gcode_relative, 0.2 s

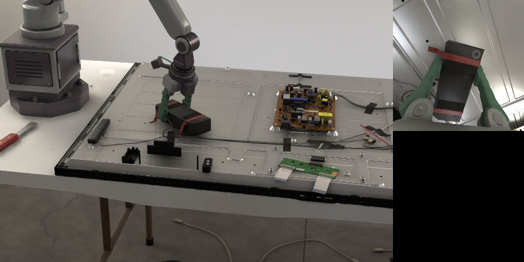R 416 -142 66, -21 17 -96, 65 76 -1, 61. Camera 772 -1705 809, -17 88 -45, 98 18 0

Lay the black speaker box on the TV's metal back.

G91 G1 X-0.2 Y0.3 Z-0.9 A0.0 B0.0 C0.0 S84.4
